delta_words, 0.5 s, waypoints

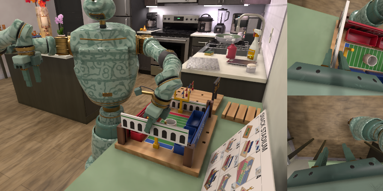R -477 294 802, 0 100 0, 20 0 98, 46. L 19 419 632, -29 94 16, 45 -1 89, 21. Base. Camera 566, 0 41 91, 100 0 0

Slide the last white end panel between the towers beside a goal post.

R right 0 L right 8 up 33 near 4 tipnear 9 tipright 17 B500500500
